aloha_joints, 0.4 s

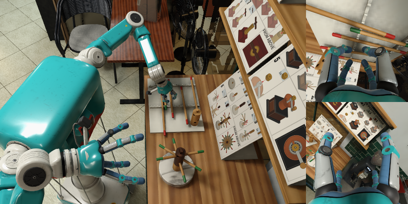R joints 80 74 -12 119 -94 72 -49, 421 -203 1489, 78 58 -24, 58 -81 -8, 126, tips 0 -73 123, 72 0 123, 0 72 123, -72 0 123. L joints 39 90 -61 129 54 -65 52, 384 423 948, 35 15 -93, -93 18 -32, 37, tips 0 25 123, 25 0 123, 0 -25 123, -25 0 123. Torso joints 526. Base. Camera 543 -461 2054, -17 59 -79, 95 31 2
[0.688, 1.564, -1.065, 2.243, 0.937, -1.133, 0.902, 0.29, 0.000, 0.025, 0.123, 0.025, 0.000, 0.123, 0.000, -0.025, 0.123, -0.025, 0.000, 0.123, 1.392, 1.288, -0.216, 2.079, -1.644, 1.260, -0.852, 1.00, 0.000, -0.073, 0.123, 0.072, 0.000, 0.123, 0.000, 0.072, 0.123, -0.072, 0.000, 0.123, 0.526, 0.000, 0.000, 0.000]

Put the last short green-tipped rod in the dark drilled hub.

[0.719, 1.603, -1.097, 2.198, 0.992, -1.116, 0.565, 0.29, 0.000, 0.025, 0.124, 0.026, 0.000, 0.122, 0.000, -0.025, 0.123, -0.025, 0.000, 0.123, 1.392, 1.288, -0.216, 2.078, -1.644, 1.259, -0.853, 1.00, 0.000, -0.073, 0.123, 0.072, 0.000, 0.123, 0.000, 0.072, 0.123, -0.072, 0.000, 0.123, 0.526, 0.000, 0.000, 0.000]
